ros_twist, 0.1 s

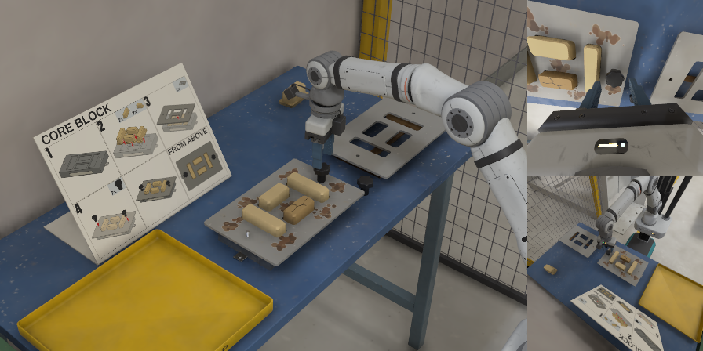R 693 -118 115, 0 0 -100, 19 -98 0, 52. Base. Camera -79 1100 1124, 49 -64 -59, -79 -61 -1

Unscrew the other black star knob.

twist: {linear: {x: 0.000, y: 0.000, z: 0.000}, angular: {x: 0.00, y: 0.00, z: 0.00}}
gripper: {position: 0.052}
cmd_vel: {linear: {x: 0.000, y: 0.000}, angular: {z: 0.00}}
